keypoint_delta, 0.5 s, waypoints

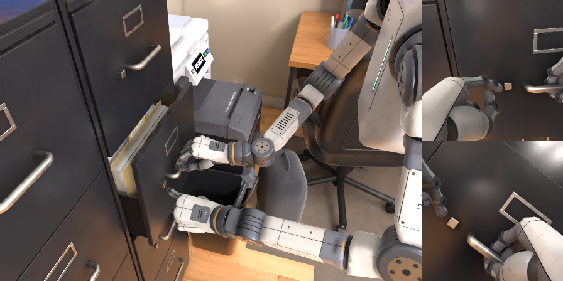R -81 641 644, -68 73 10, -72 -68 12, 0, tips 16 50 121, 20 58 124, 4 49 124, -12 51 121, -27 62 109. L -64 651 524, -24 75 62, 94 33 -3, 0, tips 33 -78 95, 42 -101 122, 5 -41 64, -10 -38 59, -22 -37 54. Camera 762, 0 64 76, 100 1 0

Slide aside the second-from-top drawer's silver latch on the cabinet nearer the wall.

R580494477509509498501504500t503523487i500484493m501493496r500496498l500498500 L534488380501501499502501500t500499499i488492499m500500501r501500500l500500501
